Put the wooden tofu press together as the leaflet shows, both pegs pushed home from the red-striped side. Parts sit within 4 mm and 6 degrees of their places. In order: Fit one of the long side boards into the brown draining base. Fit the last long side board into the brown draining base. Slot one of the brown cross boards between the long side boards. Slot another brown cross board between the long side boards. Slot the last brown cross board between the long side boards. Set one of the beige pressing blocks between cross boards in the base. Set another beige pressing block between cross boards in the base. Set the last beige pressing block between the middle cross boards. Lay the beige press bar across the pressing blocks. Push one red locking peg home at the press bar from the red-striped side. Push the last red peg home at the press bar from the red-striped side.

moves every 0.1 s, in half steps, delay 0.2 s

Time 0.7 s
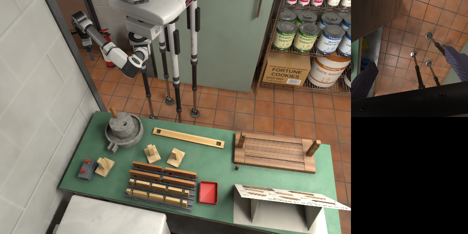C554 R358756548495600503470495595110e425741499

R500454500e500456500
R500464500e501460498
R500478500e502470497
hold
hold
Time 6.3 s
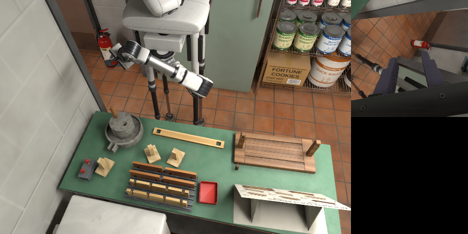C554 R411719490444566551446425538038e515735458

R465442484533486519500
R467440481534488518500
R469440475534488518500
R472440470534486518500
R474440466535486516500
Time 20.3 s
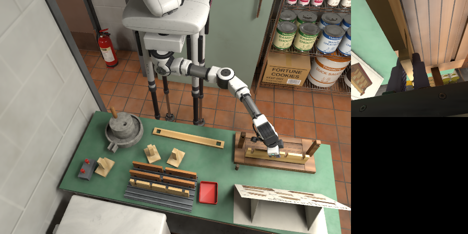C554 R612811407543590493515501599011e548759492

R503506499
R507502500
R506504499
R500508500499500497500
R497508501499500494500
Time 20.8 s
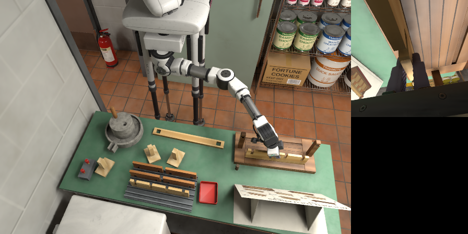C554 R613813407542590493515501599011e548761491

R494506501
R496504499
hold
R500502500
hold
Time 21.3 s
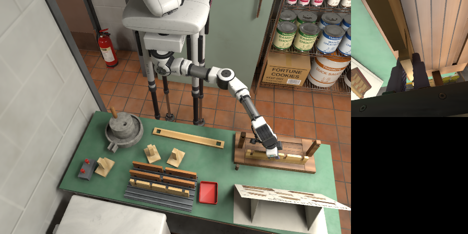C554 R612815407545589492515501599011e549762493

R500504500500500500529
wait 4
R500500500
hold
hold
hold
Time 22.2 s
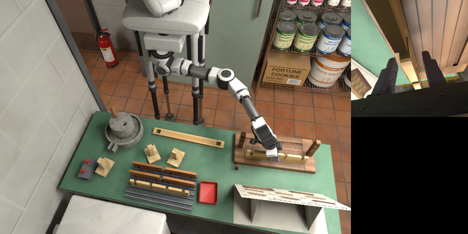C554 R612816406545589492515501599040e549762493

hold
R491478503
R479456503
R462438499e502462518
R447438494e500460514
R424458484e498470506
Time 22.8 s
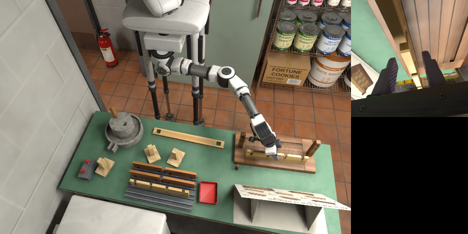C554 R609809407545589492515501599040e549759494

R407486477500502500500e499484502
R396502472e497490491
R396502472e494494484
R394502471e490492479
R396502472
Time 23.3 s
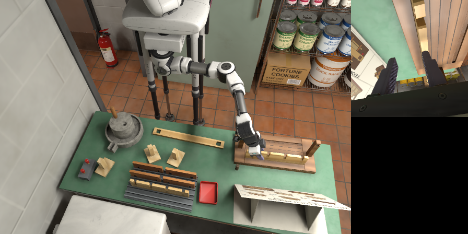C554 R584802401545589492516501599040e549752495

R396502472502502501500
R394502471
R394502471e480496461
R396502472e477492459
R396502472500502500500e473494454
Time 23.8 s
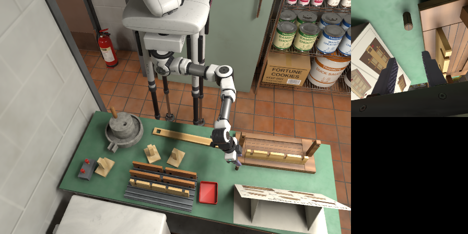C554 R558802394545589492517500599040e546752489

R394502471e470498451
R397502471e466500449
R396500472e461498446
R396502472e459502446
R394502471499502502500e456502447
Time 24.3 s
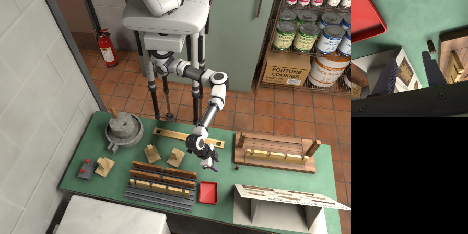C554 R531803387545589492518500598040e538751476

R396502472e453504448
R396500472e447504446
R396500472500502500500e441506444
R394502471e435506446
R394502471e430498449
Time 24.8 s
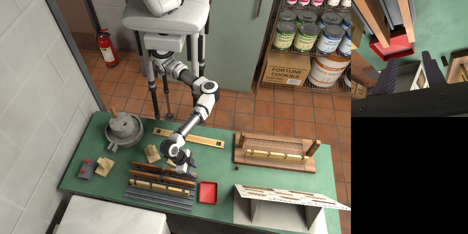C554 R503803380544589492519500598040e526751462

R396502472e426480456
R396500472500502500500e420482457
R396500472e418492461
R401502476
R410504477
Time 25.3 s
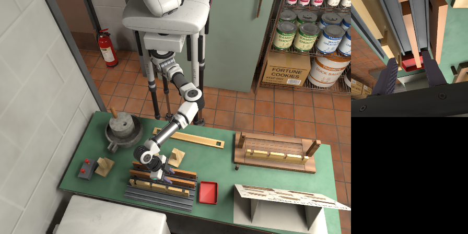C554 R472804371544589492520499598040e502749446

R434508483499502502500
R459512490
R484508495
hold
hold
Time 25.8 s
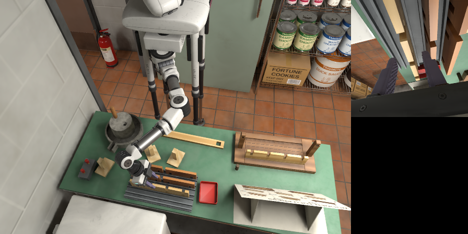C554 R457806368544590491521499598040e490752442

R500500500
R501504498
R509520497
R519536493502500501500
R522544493e512516503
R520542494
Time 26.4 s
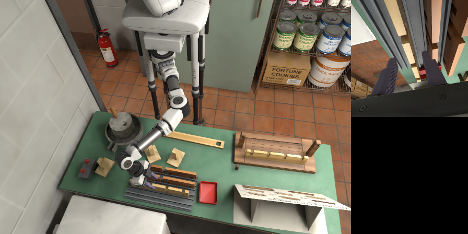C554 R458807367544590491521500598040e489753441

R517536497
R514530497
R508516498
hold
R500500500
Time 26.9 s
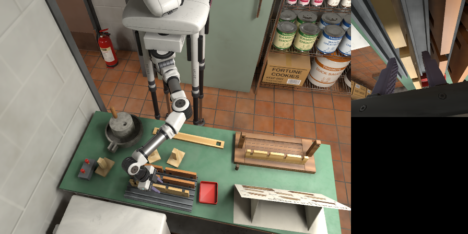C554 R463817366543590492521499598040e492758441

hold
R500500500500500500460
hold
hold
hold
hold
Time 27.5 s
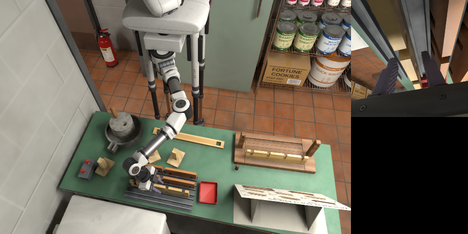C554 R463818366543590492521499598032e492758442

hold
R500496500
R500478500
R500452500
R500422500e497456505
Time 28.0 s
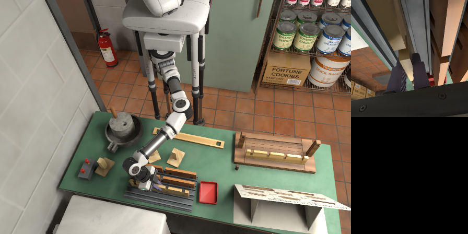C554 R463818366543590492521499598011e492758442

R505402503500498500500
R526402512
R554416523500498500500
R578438534e570462536
R591458540e580466545
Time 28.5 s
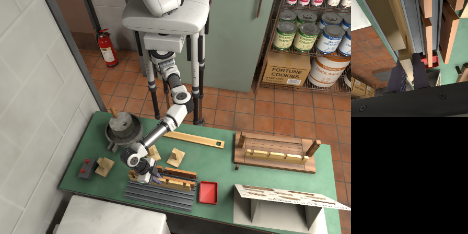C554 R467796367543590492520499598011e493748443

R598472543e582478549
R600482544e581482555
R600484544501498498500
R600484544
R600486544502498501500
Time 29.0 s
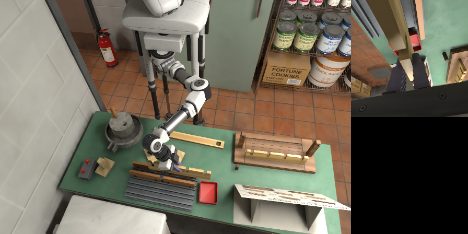C554 R492787378543590491520500598011e514740456

R600486544502498501500e561490564
R602484545e554486567
R602482545e550488566
R600484544500498500500e547494567
R600486544e541496565
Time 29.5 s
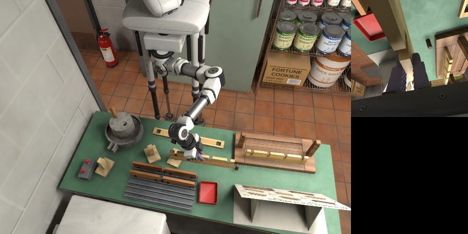C554 R518783390543590492519500598011e532738473

R600486544e537496565
R600484544501498498500e532496564
R600482544e529498562
R602484545e525500560
R602484545500498500500e521498559
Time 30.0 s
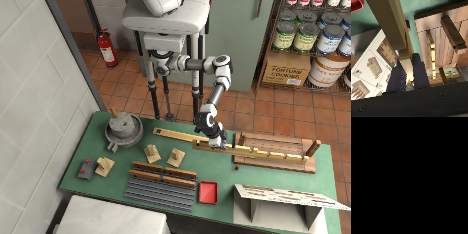C554 R545779402544590493518499598011e542736490

R599484546e517498554
R599484546e515500550
R600484544e514502545
R600484544e511502538
R600484544501498498500e507502536
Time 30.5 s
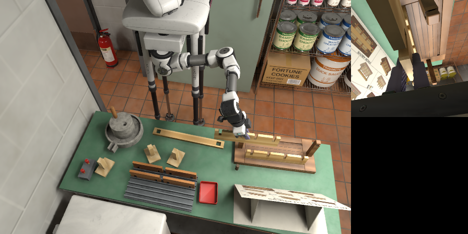C554 R572775414544590493517500599011e548736505

R599484546e506500528
R599486546e505504525
R600498544500498500500e506510520
R597514542e507516514
R583544538e511528517
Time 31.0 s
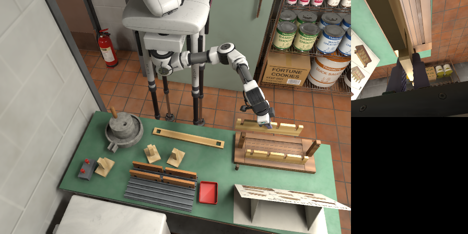C554 R598771426544589493516499599011e550737514

R564572530e513542520
R538594518e515548514
R519604508e512550515
R505604503e510550514
R500594500e508546505
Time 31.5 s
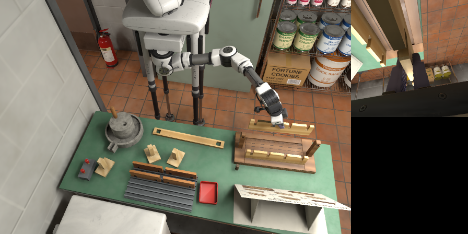C554 R616788434544589494515500599011e553746518

R498572499e505536503
R500548500e502522504
R499524502
hold
hold
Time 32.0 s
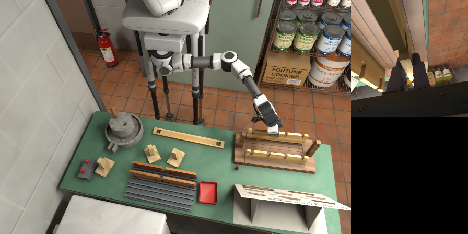C554 R616808434544589494515500599011e555756520

hold
R499506502499500502500
R498514503499500504500
R499518502499500504500
R500514500
R498510499
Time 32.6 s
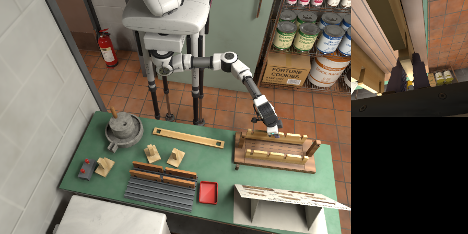C554 R616810434543590493515500599011e555758520

R500508500
R504506501
R507504500
R503504499
R500506500498500499500
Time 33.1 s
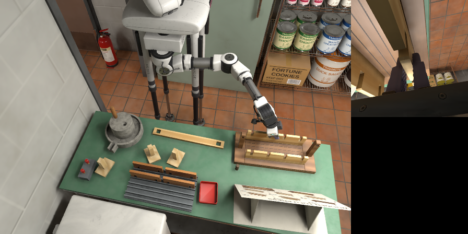C554 R616813434542590493515501599011e555760520

R497508501498500496500
R494508501
R496504499499500497500
R500502500501500498500
R500500500
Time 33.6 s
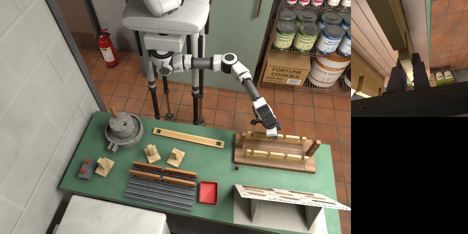C554 R616814434544589492515501599011e555761521

hold
R500500500500500500529
hold
hold
hold
hold
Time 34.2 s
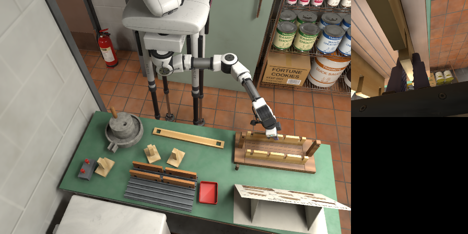C554 R616815434544589493515501599024e555761521

hold
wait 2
R489476502
R478452505e498470513
R476424503e496456514
R478410500e495454504
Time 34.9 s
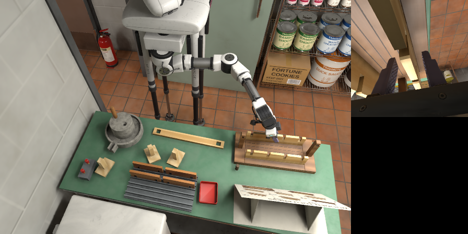C554 R615813434544589493515501599040e555760521

R472408489e493452493
R457420474e491458485
R434450454500502500500e493470471
R417482441e494486462
R410504436e494496455
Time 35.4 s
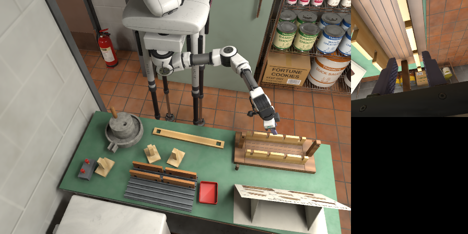C554 R607791432544589493515501599040e554748521

R409512435e491496451
R409514438500502500500e491500448
R409514438e489502445
R408516440e486504441
R405514440e482498440
